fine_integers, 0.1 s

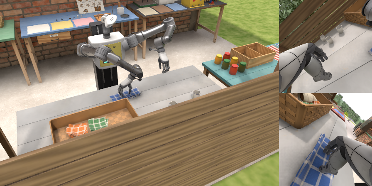R 480 2 20, 0 0 -100, 0 -100 0, 49, tips 13 18 134, 25 83 135, 6 83 135, -11 84 131. L 498 336 187, 0 0 -100, -100 0 0, 50, tips 13 -18 134, 25 -84 136, 6 -84 135, -11 -84 131. Base. Camera 1848 -509 1188, -71 33 -62, 42 91 0
48033,211,2016,-31371,59,-65,4917,1323,1793,13395,2503,8326,13547,637,8335,13505,-1143,8414,13116,49838,33632,18718,22221,-22160,-40,4959,1322,-1803,13415,2493,-8387,13577,637,-8376,13549,-1141,-8438,13129,0,0,0

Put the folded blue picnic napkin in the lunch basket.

47940,243,1922,-31375,58,-67,4944,1342,1827,13397,2500,8333,13544,635,8341,13501,-1138,8394,13115,49845,33623,18720,22220,-22159,-36,4932,1340,-1824,13416,2490,-8393,13574,631,-8404,13545,-1137,-8453,13130,-5,-3,1
